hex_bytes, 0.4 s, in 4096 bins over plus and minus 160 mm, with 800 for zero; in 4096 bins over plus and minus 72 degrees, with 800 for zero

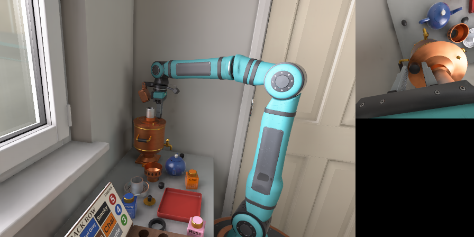R -71 313 1046, 0 100 0, -13 0 -99, 35. Camera 558, 2 30 95, 100 -8 0

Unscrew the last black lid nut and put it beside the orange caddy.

8037FB80D7FD802764FFF
